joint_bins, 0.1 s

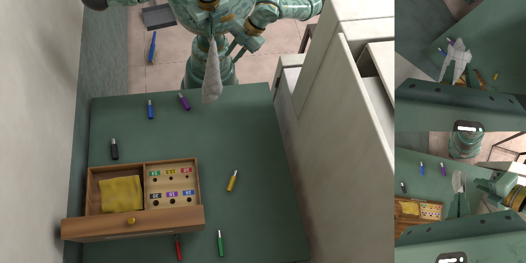R joints 112 43 -98 132 136 -98 108, 303 -137 1244, -2 6 -100, -15 99 6, 2. L joints 45 15 -60 116 94 -108 53, 317 -59 1114, -5 -49 -87, 88 39 -27, 24. Torso joints 508. Base. Camera 1073 -476 2086, -47 17 -87, 38 93 -2

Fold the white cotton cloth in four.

131 128 125 129 126 131 140 0 129 127 127 128 129 128 131 56 128 128 128 128
